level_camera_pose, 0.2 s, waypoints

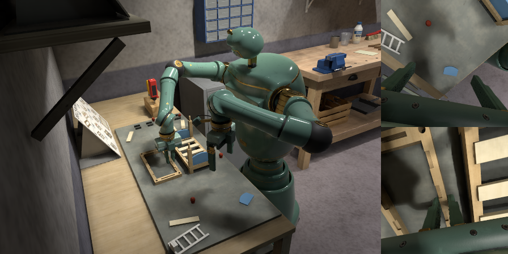R -141 737 1033, 0 100 0, 91 0 41, 15. L 71 563 783, 0 100 0, 59 0 81, 108. Base. Camera 763, -3 48 87, 100 7 0
R465684508500600500591500541015 L518641446500600500559500581108 B500500500

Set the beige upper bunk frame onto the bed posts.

R465676508500600500590500543000 L518641446499600500558501581108
